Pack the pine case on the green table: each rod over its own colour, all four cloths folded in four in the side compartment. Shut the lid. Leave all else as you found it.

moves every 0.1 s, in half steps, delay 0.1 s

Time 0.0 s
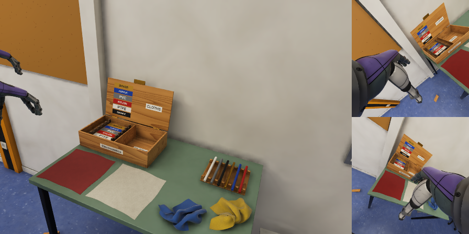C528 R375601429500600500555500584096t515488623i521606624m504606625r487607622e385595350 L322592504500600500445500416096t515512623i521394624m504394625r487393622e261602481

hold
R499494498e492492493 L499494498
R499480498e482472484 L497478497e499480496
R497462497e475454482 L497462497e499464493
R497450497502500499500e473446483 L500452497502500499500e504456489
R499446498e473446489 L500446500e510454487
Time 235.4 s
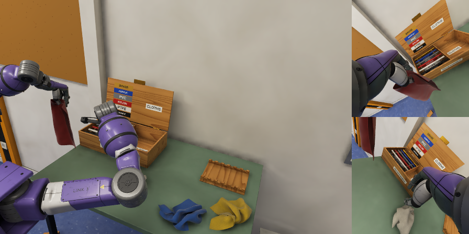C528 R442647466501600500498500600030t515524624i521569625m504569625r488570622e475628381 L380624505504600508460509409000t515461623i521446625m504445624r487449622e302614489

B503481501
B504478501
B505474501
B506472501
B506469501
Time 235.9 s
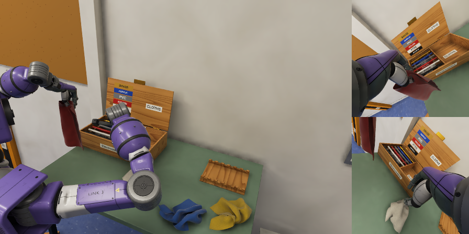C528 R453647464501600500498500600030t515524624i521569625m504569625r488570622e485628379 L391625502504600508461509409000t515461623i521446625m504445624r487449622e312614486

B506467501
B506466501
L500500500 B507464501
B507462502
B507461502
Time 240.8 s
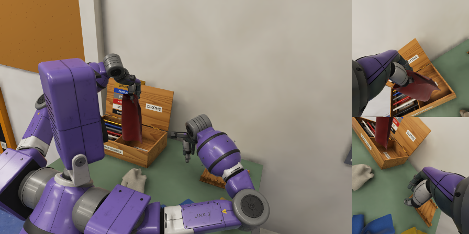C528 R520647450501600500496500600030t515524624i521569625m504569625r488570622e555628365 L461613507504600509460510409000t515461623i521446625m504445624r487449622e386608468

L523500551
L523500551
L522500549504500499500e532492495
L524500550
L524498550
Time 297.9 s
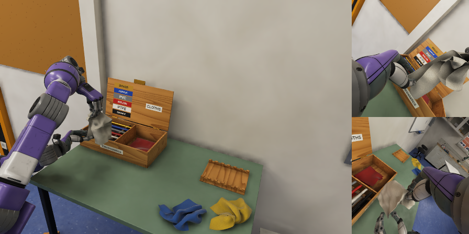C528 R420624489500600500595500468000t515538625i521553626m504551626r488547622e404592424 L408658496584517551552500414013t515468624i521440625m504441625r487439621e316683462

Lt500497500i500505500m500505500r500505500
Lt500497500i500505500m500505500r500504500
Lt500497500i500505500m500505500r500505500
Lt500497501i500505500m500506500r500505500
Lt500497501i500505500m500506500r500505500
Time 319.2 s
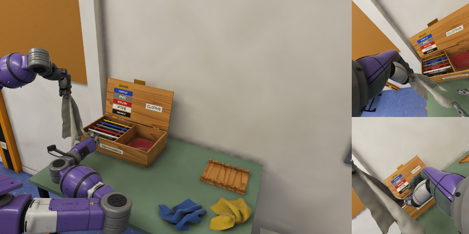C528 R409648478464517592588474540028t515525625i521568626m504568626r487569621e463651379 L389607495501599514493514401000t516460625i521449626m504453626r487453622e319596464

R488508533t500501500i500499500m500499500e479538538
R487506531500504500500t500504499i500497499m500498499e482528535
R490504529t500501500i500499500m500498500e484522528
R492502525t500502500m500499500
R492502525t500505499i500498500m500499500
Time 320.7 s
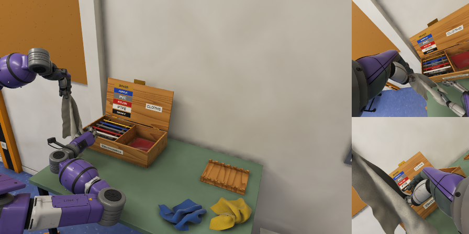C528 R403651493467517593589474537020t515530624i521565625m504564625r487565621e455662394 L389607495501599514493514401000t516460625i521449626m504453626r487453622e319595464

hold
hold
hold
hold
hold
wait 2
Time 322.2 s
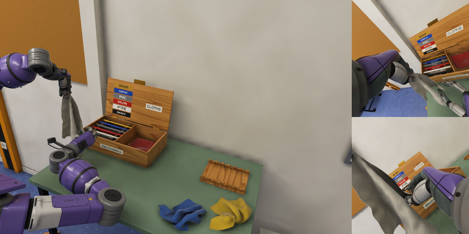C528 R403651493467517593589474537017t515532624i521563625m504563625r487563621e455662394 L389607495501599514493514401000t516460625i521449626m504453626r487453622e319595464

Rt500505500i500496500m500495500r500495500
Rt500504500i500496500
Rt500505500i500496500m500495500r500495500
Rt500505500i500496500m500495500r500495500
Rt500505500i500496500m500495500r500495500
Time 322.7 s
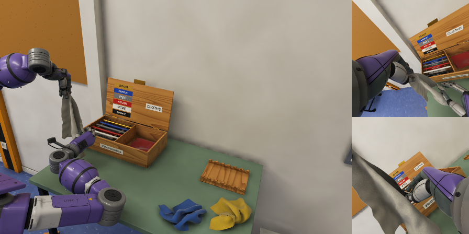C528 R403651493467517593589474537003t515539625i521557625m504556625r487556621e455662394 L389607495501599514493514401000t516460625i521449626m504453626r487453622e319595464

Rt500505500i500496500m500495500r500495500
Rt500506500i500495500m500495500r500495500
Ri500495500m500494500r500495500
Rt499506499i500493499
Rt499503499i500492498
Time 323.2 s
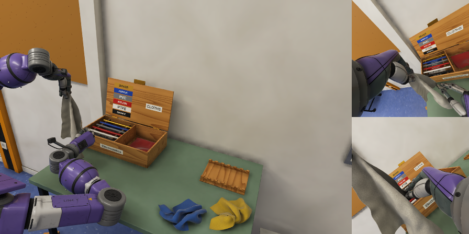C528 R403651493467517593589474537000t516541626i521555627m504550627r487548622e455662394 L389607495501599514493514401000t516460625i521449626m504453626r487453622e319595464

Rt500511497i499494498m500497498
Rt500516495i499493497m500496497
Rt500520494i499492497m501495497
hold
hold
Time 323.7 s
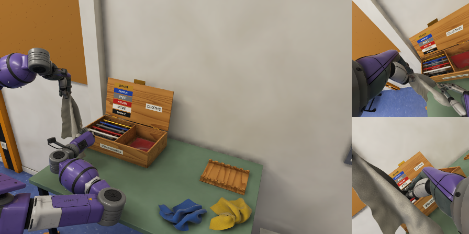C528 R403651493467517593589474537000t516542626i522554627m504550626r487547622e455662394 L389607495501599514493514401000t516460625i521449626m504453626r487453622e319595464

Rm500494497
hold
hold
hold
hold
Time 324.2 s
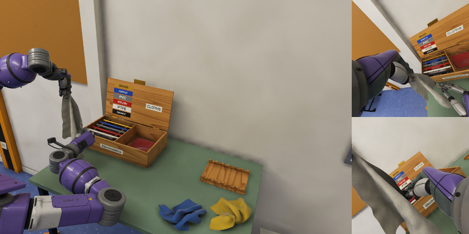C528 R403651493467517593589474537000t516543626i522554627m503550626r487547622e455662394 L389607495501599514493514401000t516460625i521449626m504453626r487453622e319595464

hold
hold
hold
hold
R500496497493498498500 L494502499500502500500
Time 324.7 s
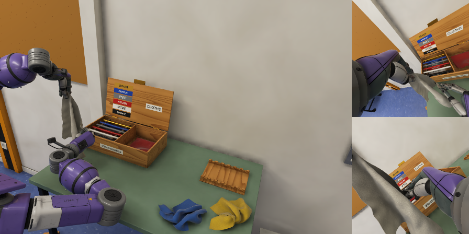C528 R403651493467517593589474537000t516543626i522554627m503550626r487547622e455662394 L389607495501599514493514401000t516460625i521449626m504453626r487453622e319595464

R502492493486494496500 L489504499500504500500
R501486489479490493500 L482508497500508500500
R503482485474488490500 L476510496497510500500
R502482483473488489500e522440485 L473510496497512500500
R503482482470488488500 L473510496497512500500
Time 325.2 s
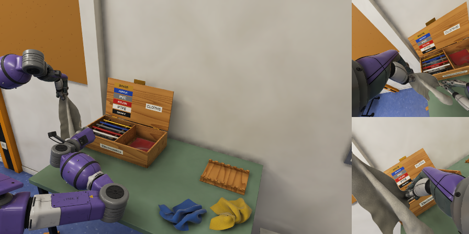C528 R404648490462534586585476547000t516543626i522554627m503549626r487547622e458655392 L385609494502599513487513402000t516460625i521449626m504453626r487453622e314597467

R503480482472486487500 L473512496498510501500
R505478483473486486500 L473512496498510501500
R505478483472486484500 L475512497497512500500
R503478485473486483500 L475514497497510500500
R505476483475486482500i498489496 L473516499498510501500
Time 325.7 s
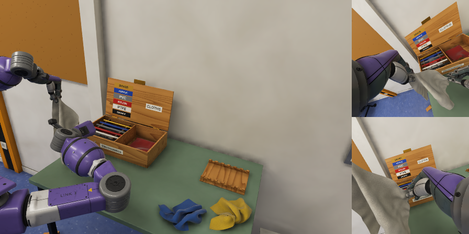C528 R404644485459560569575479563000t516543626i522555627m503549626r487547622e461640389 L378612493503599511477512403000t516460625i521449626m504453626r487453622e305601470

R505476481477486480500 L473514499498510501500e463510504
R503476482477486480500 L475514497497510500500
R502476483477486480500 L475514497497510500500
R500476484477484480500e494458502 L475516497498510501500
R502476483477486480500t500515495 L475516497498510501500
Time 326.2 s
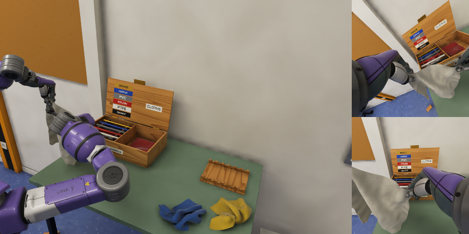C528 R405638479464580548562482577000t516544625i522555627m503550626r487547622e461629388 L371616492503599509468510406000t515460625i521449626m504453626r487453622e295605472

R500476484478486479500 L476514496498510501500
R499474486480486478500 L479514496497508500500
R496474485481486477500 L481514495497508500500
R496474485480486475500 L482514494498508501500
R494474487482488474500 L482512494498508501500
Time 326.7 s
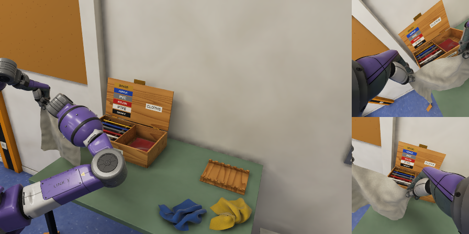C528 R406632474476593527548487587000t516544625i522555627m503550626r487547622e458619391 L365620491504600508460509409000t515460625i521449626m504453626r487453622e287609473

R494474487482488474500 L482514494498508501500
R494474487483486475500 L482514494498508501500
R494476487483486475500 L482512494498506501500
R494480489487490480500e479464512 L485510494498506501500
R497486493490494485500 L489508496
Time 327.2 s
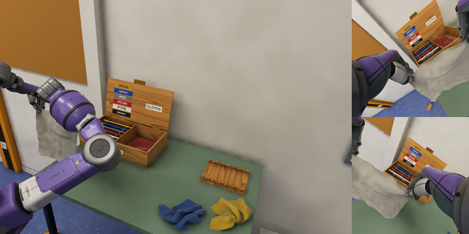C528 R405626470497599510534492594000t516544625i522555627m503550626r487547622e453610397 L361624489503600507454507412000t515460625i521449626m504453626r487453622e281612473

R499492496 L496504498500502500500
hold
R500500500500500500500
hold
hold
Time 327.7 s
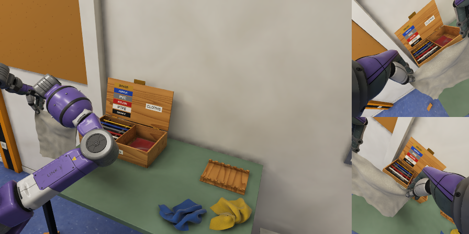C528 R405625469502600506532493594000t516544625i522555627m503550626r487547622e451606398 L360625489503600506452507412000t515460625i521449626m504453626r487453622e280613472

hold
hold
hold
hold
hold
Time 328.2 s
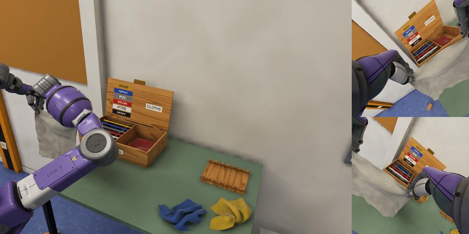C528 R405624469502600506532493594000t516544625i522555627m503550626r487547622e451606398 L360625489503600506452507412000t515460625i521449626m504453626r487453622e280613472

hold
hold
hold
hold
hold
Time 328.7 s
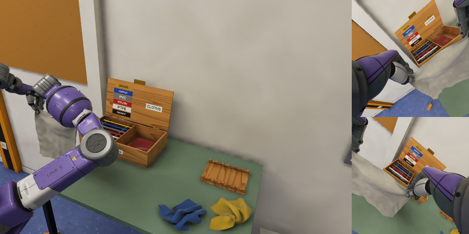C528 R405625469502600507532493594000t516544625i522555627m503550626r487547622e451606398 L360625489503600506452507412000t515460625i521449626m504453626r487453622e280613472

R499508498 L497508500
R497516497 L493518498
R496526495 L490528498
R495534497 L487532497
R496538498 L487536500
R498538501 L491538505499502498500
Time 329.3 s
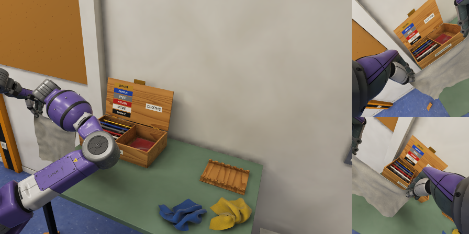C528 R404630468502600507532493594000t516544625i522555627m503550626r487547622e452609398 L358630488503600506452507412000t515460625i521449626m504453626r487453622e277616472

R503536510502498499500 L497536513
R508530519 L502530522502500499500
R513524526502500499500 L508524529e501508502
R514520530503502497500 L512520531503500500500e501504502
R515520532 L514518533503500500500e504512505
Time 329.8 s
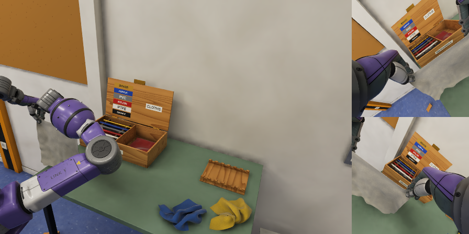C528 R405638472502600508531492595000t516544625i522555627m503550626r487547622e453613399 L358638492504600507452508413000t515460625i521449626m504453626r487453622e274622473

R515520532502500499500 L514518533503500497500e509514505
R515520532504500499500 L512520531503500497500e504516505
R515522529504500499500 L511524530503500497500e503514503
R514524527504500499500 L513526528504500499500
R514526527503500497500 L511526527504500499500
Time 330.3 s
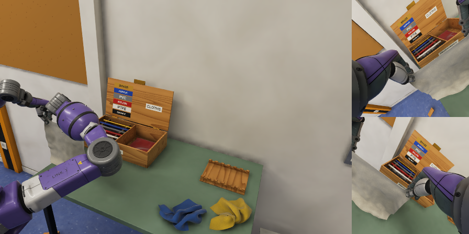C528 R409644480503599510532489594000t516544625i522555627m503550626r487547622e453617401 L361644501506599509452511413000t515460625i521449626m504453626r487453622e275625474

R513528526503500497500 L510526525505500496500
R512530524506500498500 L509528527505500496500
R512528524 L509530527
R514528524504500499500 L512530524504500499500
R513530523506500498500e503514500 L509530524506500498500
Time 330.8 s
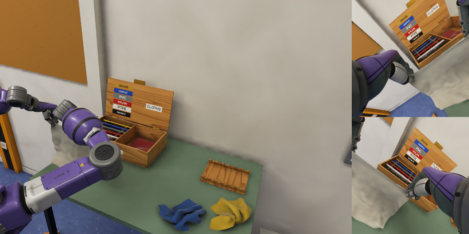C528 R411651487505599514531485594000t516544625i522555627m503550626r487547622e453622403 L364651507507599512452514413000t515460625i521449626m504453626r487453622e276629475

R512530521506500498500e501510502 L509530524505500496500
R509530521506500498500 L508532522505500496500
R511534520506500498500 L509532521507500497500
R511536520506500498500 L508536519507498497500
R509532518507502499500 L507532518
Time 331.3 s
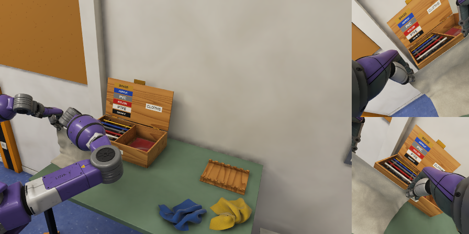C528 R414660493507598518531480593000t516544625i522555627m503550626r487547622e453626404 L367660514510598517452520414000t515460625i521449626m504453626r487453622e277634475

R507526515506502498500 L504526515505500496500
R506518511506500498500 L503518510
R504510505 L502510506
hold
hold
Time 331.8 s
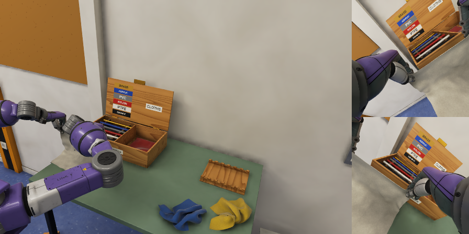C528 R416666496508597523531476592000t516544625i522555627m503550626r487547622e453631404 L369666517512597520453523415000t515460625i521449626m504453626r487453622e277638475

hold
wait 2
R500506500 L497508500503500500500
R499514498503500497500 L497516500506500498500
R497524493506500498500 L495522494507500497500
R493528485506500498500 L493524485507500497500e482512494
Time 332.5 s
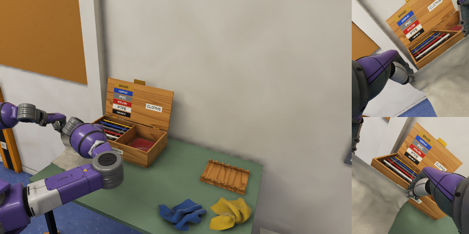C528 R416668496509596525531474591000t516544625i522555627m503550626r487547622e454632404 L368668517513596523454526415000t515460625i521449626m504453626r487453622e276639475

R490526478506500498500 L490524478507500497500e479508493
R489518473506500498500e510508484 L487520474506500498500
R486518470506500498500e510506484 L486518470506500498500
R489518470506500498500e509508485 L486518470506500498500
R487524472506500498500 L486522473505500496500
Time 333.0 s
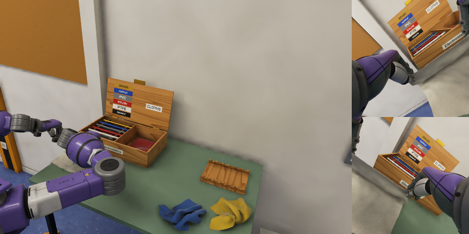C528 R413674490510595530530468590000t516544625i522555627m503550626r487547622e456635401 L365674510515594529454533417000t515460625i521449626m504453626r487453622e271642473

R490520475506500498500 L488520476505500496500
R490524475506500498500 L488524476505500496500
R490526475506500498500 L490528475506500498500
R491526476504500499500 L490528478504500499500
R491528479504500499500 L491528479504500499500
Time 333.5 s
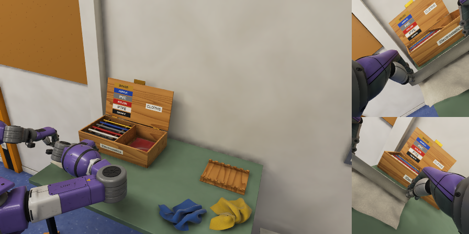C528 R410680483512593536529462588000t516544625i522555627m503550626r487547622e457640398 L363680504518592534455539419000t516460625i521449626m504453626r487453622e267646471

R491528479504500499500 L491528479505500496500
R491530479506500498500e502514496 L491528479505500496500
R492530481e500514497 L491528482
R493528482503500497500 L491530482504500499500
R495524484 L493526485
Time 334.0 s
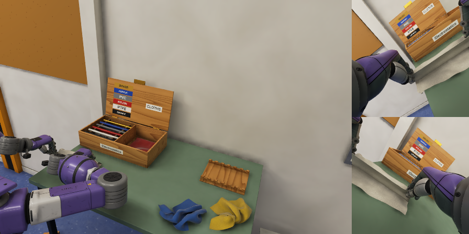C528 R407687478513591540529458586000t516544625i522555627m503550626r487547622e458645396 L360688499520590538457543421000t516460625i521449626m504453626r487453622e264652468

R496518488502500499500 L494518489502500499500
R498508494 L496510495
R499504498
hold
hold
R500502500 L502498499
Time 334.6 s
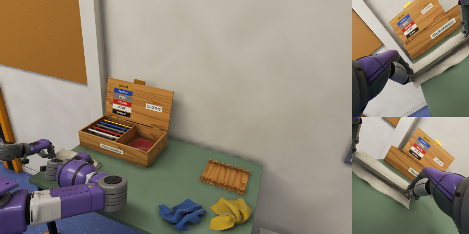C528 R407691476514590541529457585000t516544625i522555627m503550626r487547622e458648396 L359691497521590539457544421000t516460625i521449626m504453626r487453622e263654467

R499502498503502500500t500508497i499494497m501500498r500504501 L502498496t500493497i499503499m500499499r500495501
Rt499494499i499504499m500510500r499514501 Lt500504499i500493500m500489500r500487501
Rt499485499i499511500m501512500r499516500 Lt500511500i500487501m500483500r499484500
Rt500485499i499510499m500512500r501511499 Lt500512500i500486500m500484501r500489499
Rt500487499m500509499r501508499 Li500489499m500490500r500492499
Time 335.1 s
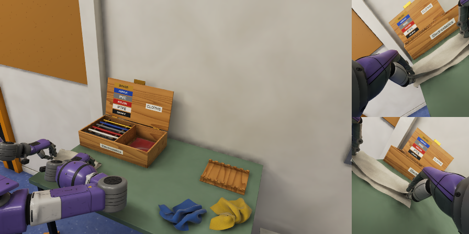C528 R406691476514590542529456585009t515536625i521561626m504559626r487560622e457649396 L360691496521590539457544421010t515466624i521441626m504440625r487440622e263654467

Rt500495500i500502499m500505499 Li500496499m500497500
Rm500502500 Lt500501500
hold
hold
R497496497t500498500i500502500m500502500r500502500 L499496496t500502500i500498500m500498500r500498500
R495492491 L497492493
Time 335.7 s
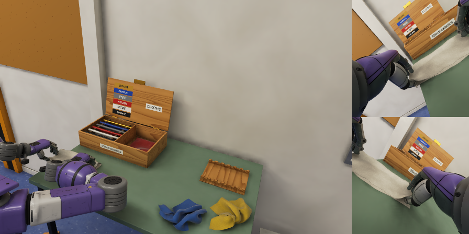C528 R406691476514590542529456585023t515528625i521565625m504566625r488566621e457649396 L360691496521590539457544421022t515472624i521434625m504435626r487434621e263654467

R493488485500498500500 L494488487499502498500
R493484482t500498500i500502500m500502500r500502500 L492484483t500502500i500498500m500498500r500498500
R495476481496498501500t500498500i500502500m500502500 L487476484500504500500t500505500i500495500m500495500r500495500
R495468481494498502500 L486470488500508500500e474474490
R503458485491496502500 L480462498500518500500e454462478
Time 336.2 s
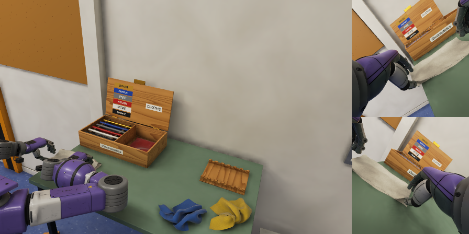C528 R405686471513590541528457586029t515525624i521569625m504569625r488569621e458647395 L357686492522590538455544422031t515476624i521430625m504430626r487429621e261653466

R508454488488492502500 L477460506500524497500
R507470492491494502500 L484472505500518497500e461492470
R503488497 Le483524483
Le498538491
Le504540492
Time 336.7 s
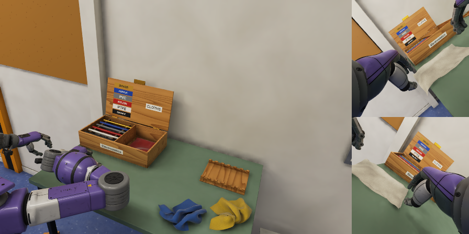C528 R406679469511593536526463589030t515525624i521569625m504569625r488569621e460640391 L354679493528590535446545429036t515478624i521428625m504428626r487428621e251649460

Le505542491
Le507546489
Le508548488
Le510552487
Le516556485
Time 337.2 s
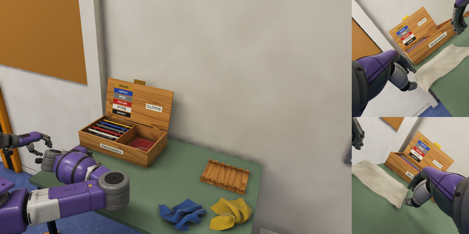C528 R406679469511593536526463589030t515525624i521569625m504569625r488569621e460640391 L354679493528590535446545429036t515478624i521428625m504428626r487428621e252661458

Le519558482
Le522560480
Le528564477
Le534566475
Le540566473
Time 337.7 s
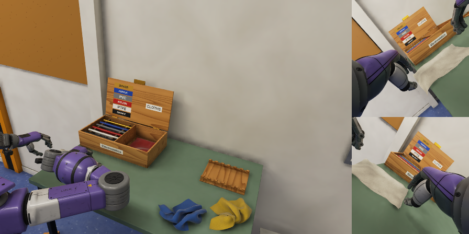C528 R406679469511593536526463589030t515525624i521569625m504569625r488569621e460640391 L354679493528590535446545429036t515478624i521428625m504428626r487428621e257677452

Le547568470
R502496499498498501500 L498500504500504500500t500503500i500497500m500496500r500496500e537556470
R506488498496496501500 L492498512503516497500t500507500i500493500m500493500r500493500e492514478
R513480497493494501500 L484496518505528496500e451480483
R516478497491492502500 L479496522505534493500
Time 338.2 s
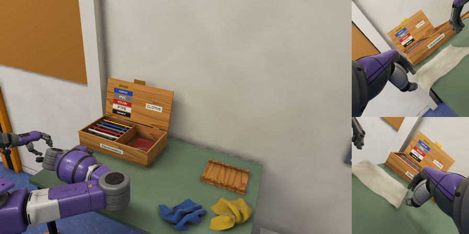C528 R407677468510594534524465590030t515525624i521569625m504569625r488569621e461639390 L353679494532589533441546434044t515483624i521423625m504423626r487423621e264690445

R516480497491490502500 L480498523504534492500
R517482499491490502500 L480500523504534492500
R516482497493492503500e505480478 L480500523504534492500
R516480497494492502500e505480478 L482500525504534492500
R519482498493492501500e504482479 L482500525504532492500
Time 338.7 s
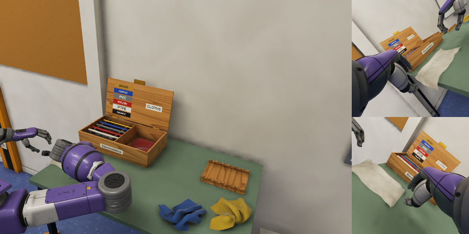C528 R411672468505596527517472595030t515525624i521569625m504569625r488569621e463634383 L348679500547585524426552458049t515485624i521421625m504421626r487421621e249678443

R517482499493492501500 L483502524504532492500
R517482499491490502500 L483506524504534489500t500503500i500497500m500497500r500497500
R516484497491490502500 L486510521503532487500t500505500i500495500m500495500r500494500
R517482499493492501500 L488512520503532485500t500505500
R514486499494492499500 L491518518501530482500
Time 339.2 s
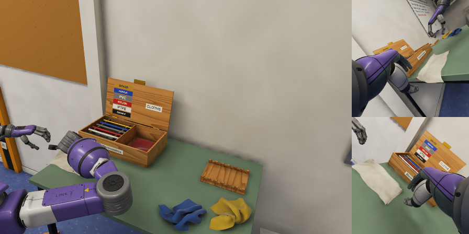C528 R415667467502598520509480597030t515525624i521569625m504569625r488569621e464631378 L344680506560579511423561482056t515489624i521417625m504418626r487417621e250677445

R513488500496492501500 L494522515499528480500
R512488498494492502500 L496526514500526477500
R513488500493494501500 L496528514500526477500
R513488500494492499500 L496530514498526478500
R513488500494492499500 L498530514497526477500
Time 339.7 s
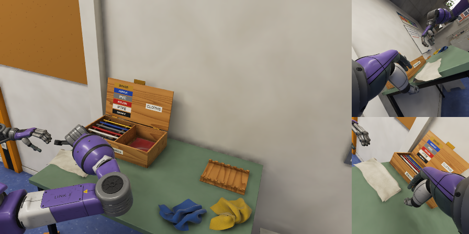C528 R419664466501599515502485599030t515525624i521569625m504569625r488569621e465629376 L343686510576565493435576501059t515490624i521416625m504416626r487415621e264686449

R513488500494492499500 L498528514497524477500
R511488501496492501500 L498528514498524478500
R511488501496492501500 L498528514498524478500
R512490498494494499500 L498530514498522481500
R510492500496496501500 L498526514499518486500
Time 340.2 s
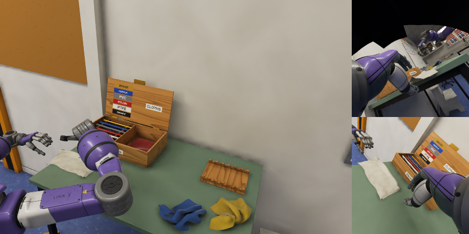C528 R422661466500599510495490599030t515525624i521569625m504569625r488569621e465628375 L343693512584546473455589512059t515490624i521416625m504416626r487415621e281685459

R506492501497496500500 L499514506498514488500
L499502498499508496500e543444535
L499500498
hold
hold
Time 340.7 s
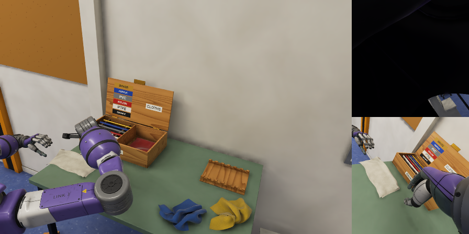C528 R423659466500600509492491599030t515525624i521569625m504569625r488569621e465627375 L342695513585540466463592515059t515491624i521416625m504416626r487415621e295671470

hold
R502500499
L504502499t500498500i500501500m500501500r500505500e496508495
R500500500 L513502494500502500500t500493500i500503500m500502500e490524488
L526504487t500497500i500502500r500502500e488538479
L536504481500502500500t500497500i500502500r500502500e491544473
